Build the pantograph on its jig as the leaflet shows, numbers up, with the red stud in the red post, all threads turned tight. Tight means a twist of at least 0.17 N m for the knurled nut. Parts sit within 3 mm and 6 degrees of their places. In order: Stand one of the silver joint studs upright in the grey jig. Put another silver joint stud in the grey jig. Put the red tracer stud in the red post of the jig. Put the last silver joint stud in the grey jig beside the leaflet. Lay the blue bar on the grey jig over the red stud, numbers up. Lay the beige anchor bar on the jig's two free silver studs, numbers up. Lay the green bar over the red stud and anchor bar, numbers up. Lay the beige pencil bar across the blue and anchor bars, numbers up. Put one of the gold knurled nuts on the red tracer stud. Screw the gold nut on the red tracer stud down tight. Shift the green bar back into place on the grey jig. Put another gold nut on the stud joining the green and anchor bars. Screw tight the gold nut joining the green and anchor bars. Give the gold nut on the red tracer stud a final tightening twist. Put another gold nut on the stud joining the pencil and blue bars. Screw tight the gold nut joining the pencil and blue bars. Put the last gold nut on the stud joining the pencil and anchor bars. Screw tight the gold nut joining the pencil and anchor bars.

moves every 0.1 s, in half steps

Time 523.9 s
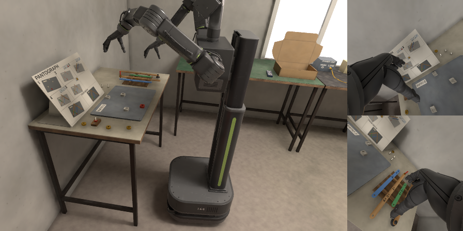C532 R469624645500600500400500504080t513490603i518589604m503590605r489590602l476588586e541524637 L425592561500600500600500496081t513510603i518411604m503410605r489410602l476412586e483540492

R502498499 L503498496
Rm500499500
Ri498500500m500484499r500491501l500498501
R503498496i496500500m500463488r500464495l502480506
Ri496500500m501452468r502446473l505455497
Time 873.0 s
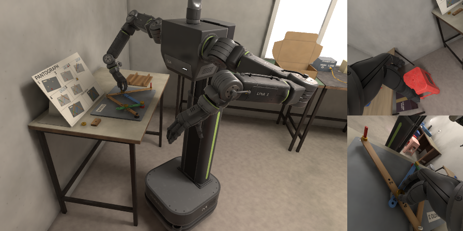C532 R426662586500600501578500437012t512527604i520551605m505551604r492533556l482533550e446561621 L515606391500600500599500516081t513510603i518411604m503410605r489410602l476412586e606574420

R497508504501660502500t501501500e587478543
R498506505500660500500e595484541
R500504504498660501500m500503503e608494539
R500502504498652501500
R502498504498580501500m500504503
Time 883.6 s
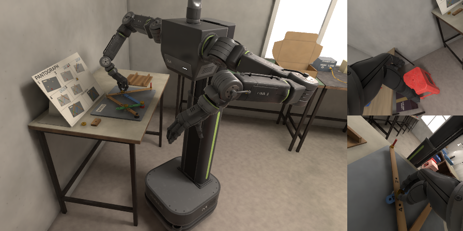C532 R427662586500600500598500482011t512527605i520551605m505551604r492533556l482533550e442563618 L515606391500600500599500516081t513510603i518411604m503410605r489410602l476412586e607574420

R496508500500660500500m500502502e566480541
R496508502500660500500t501500500e575478541
R496508502500660500500e584480541
R497508504500660500500e595486540
R496506505502660499500m499503503e611492540
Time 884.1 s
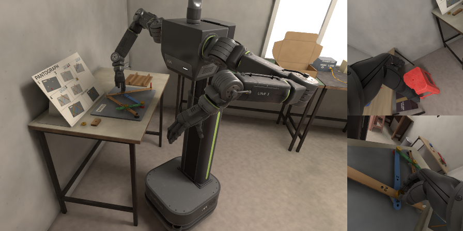C532 R426662586500600500517500402012t511527604i520551605m506551604r492533556l482533550e457559627 L516606391500600500599500516081t513510603i518411604m503410605r489410602l476412586e607574420

R497502506500644500500t502500500
R501496502498560501500
R503492501498466501500t504498501m500499500
R500492500498394501500t503498501i500500501m500498499e443510483
R498494501499360498500t500499500m500498498e418514474
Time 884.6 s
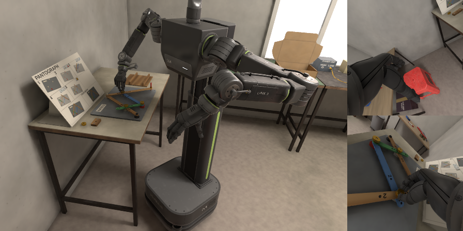C532 R426661586500600500481500402013t513527604i520551605m505554607r492533556l482533550e465559630 L516606391500600500599500516081t513510603i518411604m503410605r489410602l476412586e607574420

R498498501499348498500t499500500m500498498
R500498500499344498500
R501498502499342498500
R501498502501342497500
R500500500502342499500
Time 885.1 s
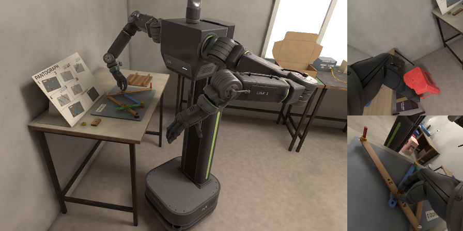C532 R426661586500600499583500445012t513527605i520551606m505552605r492533556l482533550e447563622 L515606391500600500599500516081t513510603i518411604m503410605r489410602l476412586e607574420

R500500500502346499500
R500500500502364499500
R500500500502384499500
R500498500500400500500
R499500498500422500500
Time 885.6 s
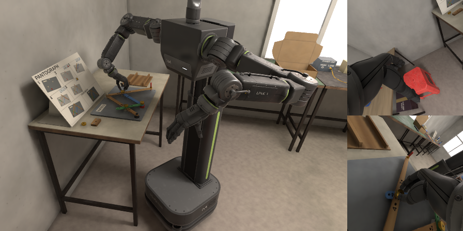C532 R426661586501600500596500528012t513527605i520551606m505551605r492533556l482533550e438565615 L515606391500600500599500516081t513510603i518411604m503410605r489410602l476412586e607574420

R502500499500452500500
hold
R503500501500492500500
hold
hold
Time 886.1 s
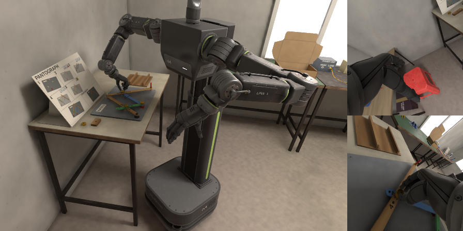C532 R426661586501600500585499553012t513527605i520551606m505551605r492533556l482533550e437566614 L515606391500600500599500516081t513510603i518411604m503410605r489410602l476412586e607574420

R501506502500550500500
R501514502500598500500
R501514502500636500500
R500510500501652502500
R498508501501658502500i500500499
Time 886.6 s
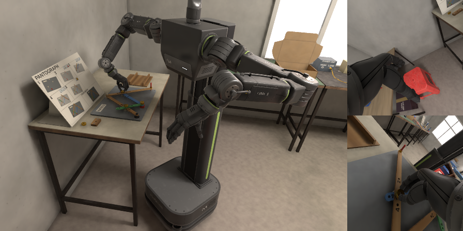C532 R427662586501600500600499493011t510527604i520551606m505550604r492533556l482533550e440564617 L515606391500600500599500516081t513510603i518411604m503410605r489410602l476412586e607574420

R497508504500658500500m500502502
R496508505500658500500t504500500
R497506506500658500500t506499501e569474540
R499506507500660500500
R503504510500660500500t508497502e602488545
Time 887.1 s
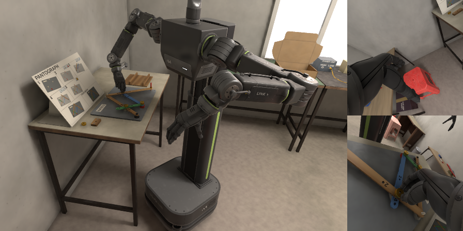C532 R425662585500600500539500408009t507531603i520552605m505552606r492533556l482533550e452558624 L515606391500600500599500516081t513510603i518411604m503410605r489410602l476412586e607574420

R505502509500660500500t509495502m500499499e617498543
R506498506499644498500e610504535
R506494503497562499500t511494502i499499500e560506518
R505492502497466499500t510494502
R500492500497392499500t506496501
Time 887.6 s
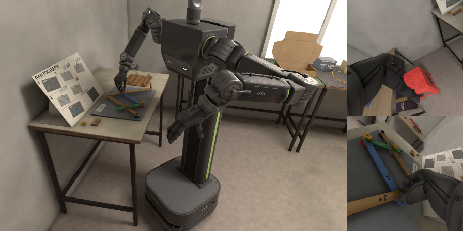C532 R426662586500600501472501404014t517526605i519552605m505553606r492533556l482533550e467558630 L516606391500600500599500516081t513510603i518411604m503410605r489410602l476412586e607574420

R498494501497358499500t498500500e420516475
R499498503499348498500t494502499i501500500
R501498502499344498500
R500500500500342500500
R500500500500342500500t499501500
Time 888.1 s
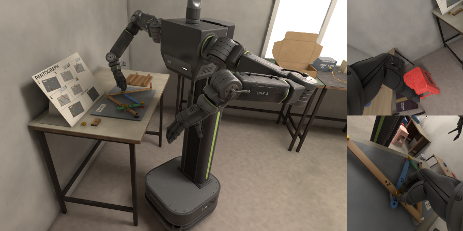C532 R426661586500600499569500428012t513526604i520551605m505551605r492533556l482533550e450562624 L515606391500600500599500516081t513510603i518411604m503410605r489410602l476412586e607574420

R500500500502342499500
R498500501502342499500
R498504501502342499500
R497508499502360499500
R499510498502442499500
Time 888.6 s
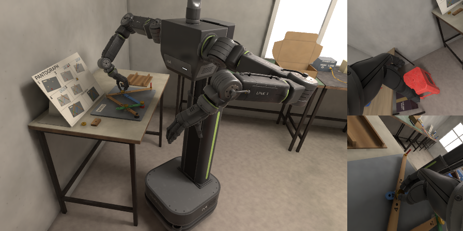C532 R426662586500600500596500528012t513527605i520551605m505551605r492533556l482533550e438565615 L515606391500600500599500516081t513510603i518411604m503410605r489410602l476412586e607574420

R502510499502536499500
R502510499500608500500m500501501
R500508500501642502500e536488528 Le501500502
R498508501501654502500m500502502e550484537
R496508502501658502500e562484543
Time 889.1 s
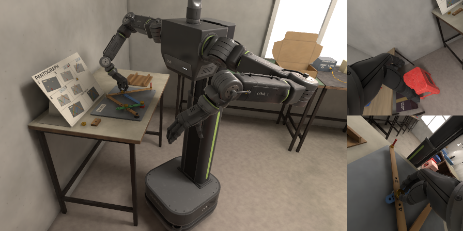C532 R426662586500600500596500472011t510527604i520551605m505550604r492533556l482533550e442564618 L515606391500600500599500516081t513510603i518411604m503410605r489410602l476412586e607574420

R497508504500660500500m500502502e573482547
R497506504500660500500t504500500m500502502e584482545
R497500504500660500500t504499500
R500492504500652500500t505498501m500499500
R503490505500610500500t507497501i499500500
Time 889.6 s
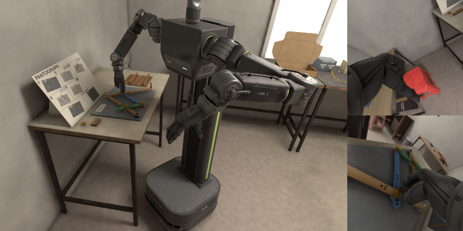C532 R426662586501600501518501402011t511528604i520552605m505553606r492533556l482533550e458559627 L515606391500600500599500516081t513510603i518411604m503410605r489410602l476412586e607574420

R502492504498564501500t505498501
R501494502t500499500m500499499
R500498500t498500500m500499499
Rt497501500
hold
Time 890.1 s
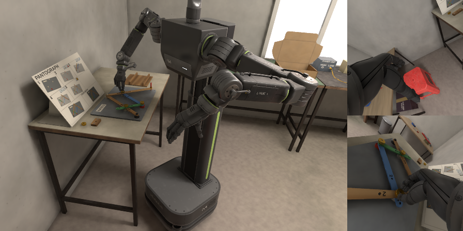C532 R426661586500600500491500400012t514527604i519552605m505552605r492533556l482533550e464558629 L515606391500600500599500516081t513510603i518411604m503410605r489410602l476412586e607574420

R502500499500492500500t499494500i500506500m500506500
R504500498500476500500t500492500i500508500m500508500
R504500498500448500500t500493500
R502500499500416500500
R500502500500390500500
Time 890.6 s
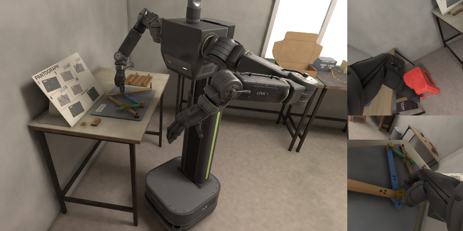C532 R426661586500600500515500401027t513520605i519559605m505559605r492533556l482533550e460559628 L515606391500600500599500516081t513510603i518411604m503410605r489410602l476412586e607574420

R499508503499374498500
R499512503499368498500
R499516503499368498500
R500516500502368499500
R500514500502366499500
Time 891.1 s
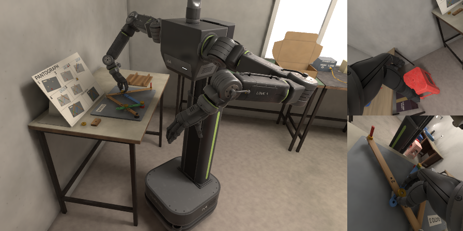C532 R426663586500600499587499450027t513519605i519560605m505559605r492533556l482533550e444563620 L515606391500600500599500516081t513510603i518411604m503410605r489410602l476412586e607574420

R500510500502388499500
R500506500502428499500
hold
hold
R501500502
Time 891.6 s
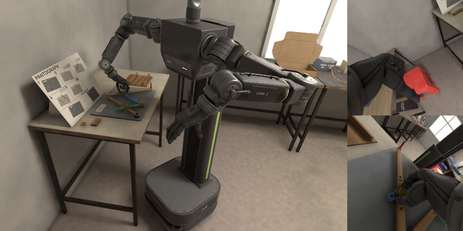C532 R426665586501600500600499498027t513520605i519560605m505559605r492533556l482533550e438566615 L515606391500600500599500516081t513510603i518411604m503410605r489410602l476412586e607574420

hold
Rt500504500i500498500m500497500
R500500500500506500500t500506500i500496500m500495500
R500500500500514500500
R503500501500530500500i500496500m500496500
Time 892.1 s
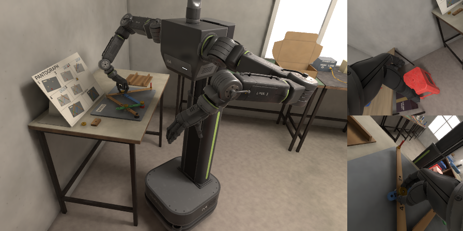C532 R426665586501600501600499494021t513523605i519556605m505556605r492533556l482533550e438566615 L515606391500600500599500516081t513510603i518411604m503410605r489410602l476412586e607574420

R504500503500548500500t500503499i501500500m500499499
R504500503500576500500t501507498i500498500m500497499r499501499l500500499
R503500501500600500500t502512497i500497499m500496498r500500497l500500498
R503500501500616500500t503513497i499496499l501500498e551484536 Le500500500
R504500503501624502500t504514497i499496499m500495499l501500498
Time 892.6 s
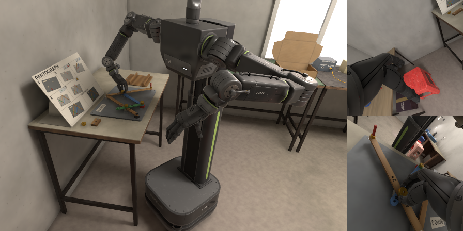C532 R426665586501600501584500446018t510524604i520554605m506555605r492533553l482533548e443563619 L515606391500600500599500516081t513510603i518411604m503410605r489410602l476412586e607574420

R503500501499628503500m499494498r500500498l501500498
R503498501498622501500t507512497i499496499r500500498l500500498
R504498503498588501500t508512497i499495499r500500498l500500498
R504498503500550500500t510511497m500496499r500500498l500500498
R505498502
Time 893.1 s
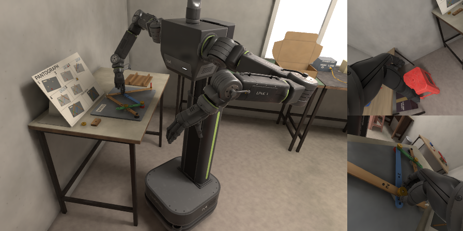C532 R426665586500600500526500404016t507526604i520554605m505554605r492533550l482533545e454561626 L515606391500600500599500516081t513510603i518411604m503410605r489410602l476412586e607574420

Rt511510497r500500498l500501498
Rt511510498i499496499
Rt511509498r499501498
R505500502500492500500t506505499i500498499m500498499r500501500
R505500502500478500500t500501500i500499500m500499500r500500501l500499501
R505500502500448500500t500499500i500501500m500501500
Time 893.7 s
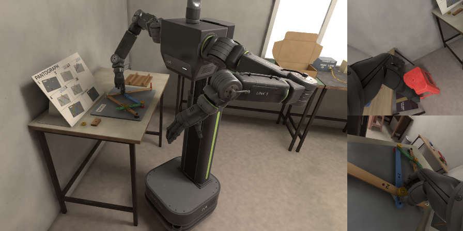C532 R426665586500600500529500404017t507525604i520555605m505554605r492534549l482534544e454561625 L515606391500600500599500516081t513510603i518411604m503410605r489410602l476412586e607574420

R505498502498414501500t500498500i500502500m500502500
R503498501499386498500t501498500i500503500m500503500
R501500502499372498500t501498500i500504500m500503500
R500500500500364500500t501498500m500503500
R498500501500362500500t501498500
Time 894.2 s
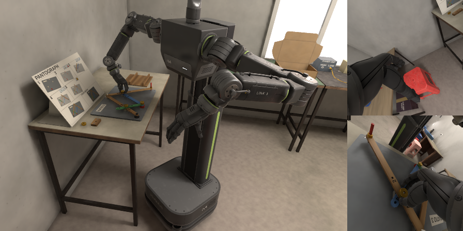C532 R427665586500600500581499441024t507521604i520558605m505557605r492533549l482533545e443564620 L515606391500600500599500516081t513510603i518411604m503410605r489410602l476412586e607574420

R498500501502386499500
R499500503502426499500i500498500
Rt499500500
R499500503
hold
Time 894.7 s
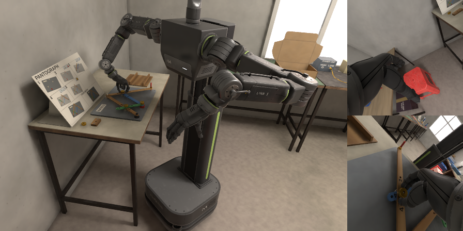C532 R426665586501600500600499498026t508520604i520559605m505559605r492533549l482533545e438566615 L515606391500600500599500516081t513510603i518411604m503410605r489410602l476412586e607574420

hold
Rt505503500i500497500m500497500r499500506l500500505
R502500499500502500500t505505500i500495500m500495500
Ri500495500
Rt502503500i500498500m500499500
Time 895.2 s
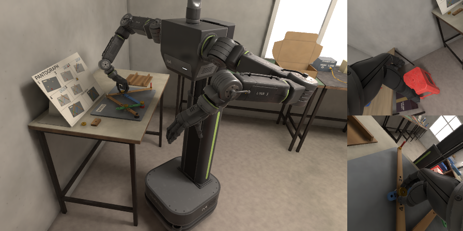C532 R426665586501600500600499498020t511522604i520556606m505555605r491533555l482533549e438566615 L515606391500600500599500516081t513510603i518411604m503410605r489410602l476412586e607574420

R501500502500502500500t502508498i500496499m500497499r500501499l500500499
R501500502500504500500t502514496i499494498m500495498r500500497l501500498
R501500502500506500500t502515495i499493497m500494497
R503500501500510500500t502515495i499492497m500493497r500500498l501501498
R503500501500524500500t502515496i499492498r500500498l501500498
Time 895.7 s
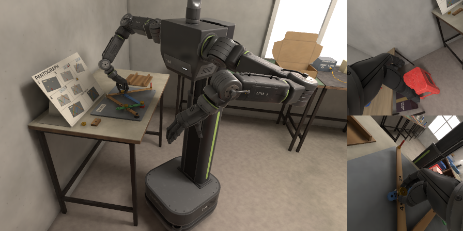C532 R426665586501600500600499496017t511524604i520555605m505554605r491533553l482533548e438566615 L515606391500600500599500516081t513510603i518411604m503410605r489410602l476412586e607574420

R503500501500540500500r500500498
R504500503500558500500r500500498l500500498
R504500503500574500500
R503500501500586500500t506515496r500500498l500500498e537490526 Le500498500
R503500501501592502500
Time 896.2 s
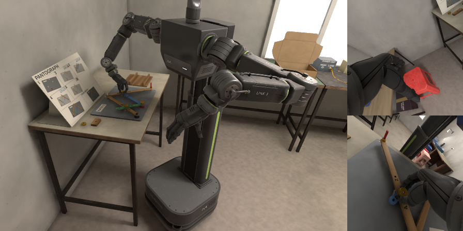C532 R426665586501600500590499456016t507525604i520552605m506554604r492533550l482533545e442564618 L515606391500600500599500516081t513510603i518411604m503410605r489410602l476412586e607574420

R503500501501592502500
R503500501500590500500t511514496i499495498m499494498r500501498l500501499
R501498502500582500500t513514497i499496499
R501498502500570500500t515513497i498497499
R503498501498548501500t515512497i498496499m500495498r500501499l500501499
